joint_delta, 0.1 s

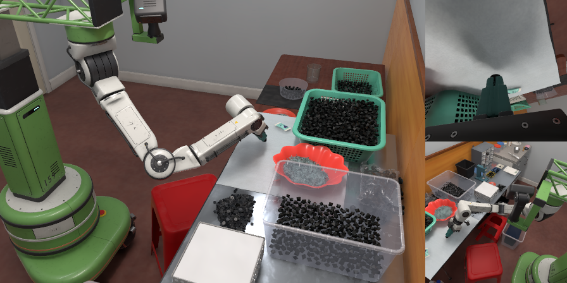R joints 32 44 -69 97 -126 74 165, 822 267 775, 27 54 -80, -89 45 1, 2. Torso joints 313. Camera 1076 -983 1606, -29 78 -56, 94 33 -2

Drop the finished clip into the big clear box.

R498503502502502503504501
